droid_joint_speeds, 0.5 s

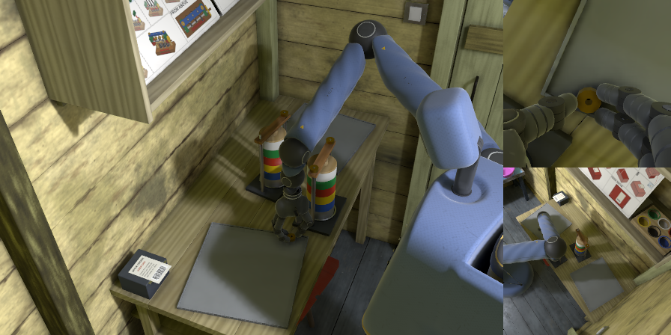R joints 111 20 -122 124 -58 2 136, 579 -25 37, 1 1 -100, 59 81 1, 19, tips 0 -22 176, 15 20 178, -15 20 178. Torso joints 637. Base. Camera -272 932 1432, 56 -52 -65, -71 -70 -5

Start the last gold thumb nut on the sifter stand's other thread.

[-0.01, -0.02, 0.01, 0.00, 0.00, 0.00, 0.02, 0.84, 0.000, -0.008, 0.000, 0.000, 0.008, -0.001, 0.000, 0.010, 0.001, 0.000, 0.000, 0.000, 0.000]
